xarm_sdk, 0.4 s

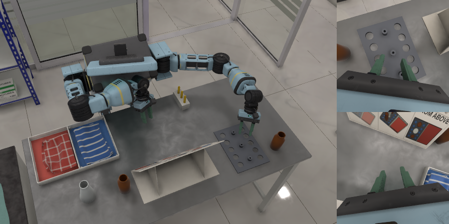R 384 48 1021, 38 4 -92, 52 -84 18, 40. L 602 528 942, 43 -27 -86, -55 -84 -1, 45. Base. Camera 1336 -279 2361, -56 26 -79, 38 93 4
right.set_servo_cartesian([384.5, 47.9, 1021.2, 169.2, -19.8, 35.2])
right.set_gripper_position(309)
left.set_servo_cartesian([602.2, 527.9, 942.2, -179.4, -30.5, -33.3])
left.set_gripper_position(345)
base.move(0.0, 0.0, 0.0)

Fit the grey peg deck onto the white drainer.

right.set_servo_cartesian([384.7, 48.0, 1020.7, 169.2, -19.8, 35.2])
left.set_servo_cartesian([606.0, 531.9, 941.4, -179.9, -30.3, -31.3])
base.move(0.0, 0.1, 0.0)
